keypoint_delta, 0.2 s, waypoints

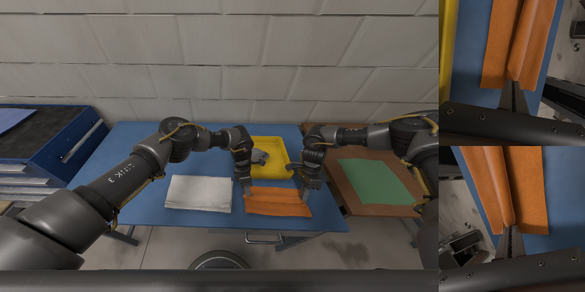R 376 638 266, -4 86 -51, 8 51 86, 3. L 131 638 288, 23 87 -44, -7 -44 -90, 3. Base. Head 0 48. Camera 1514, 0 74 67, 100 0 0

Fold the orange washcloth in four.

R500498502497482469503519532 L499498502498484467503517533 B500500500
